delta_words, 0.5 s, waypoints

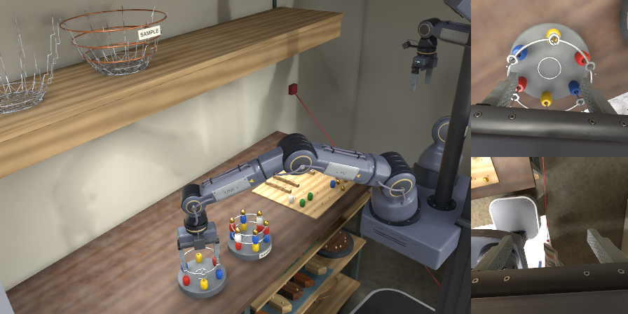R 721 615 1656, 0 100 0, 73 0 69, 110. L -147 905 993, 0 100 -1, 98 0 22, 91. Base. Camera 993, -2 48 87, 100 4 0

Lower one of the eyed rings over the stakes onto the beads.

R right 0 L down 24 near 1 tipaway 0 open 3
